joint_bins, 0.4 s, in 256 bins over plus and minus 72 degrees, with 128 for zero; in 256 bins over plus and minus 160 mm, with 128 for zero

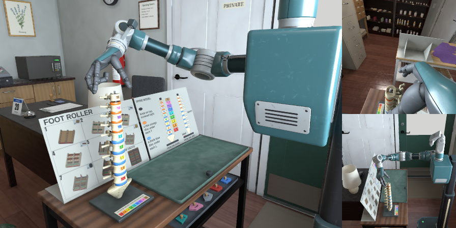R joints 84 9 -61 64 110 -86 -13, 526 137 403, -47 11 -88, 20 98 1, 96, tips 15 -12 123, 24 106 124, 6 102 125, -10 40 66, -22 39 59. Torso joints 743. Base. Camera -90 606 522, 61 -75 -27, -78 -63 -1

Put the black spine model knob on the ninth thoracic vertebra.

132 123 129 113 129 123 120 202 128 141 128 128 117 128 128 116 128 128 128 128 128 128 128 128 128 128 128
